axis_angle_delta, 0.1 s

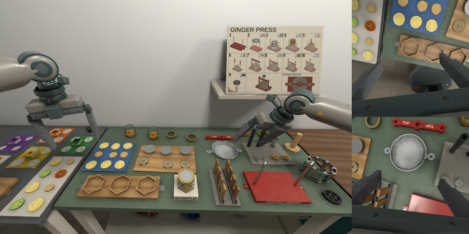R 493 -515 159, 36 15 -92, -25 -93 -25, 128. L 622 178 259, 0 0 -100, 0 -100 0, 128. Base. Head -20 32. Camera 139 -32 607, 79 -28 -54, -34 -94 0

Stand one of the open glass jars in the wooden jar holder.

right position: 1.6 0.6 0.4; rotation: -0.77 -0.25 0.58 3.9
left position: 0.0 0.0 0.0
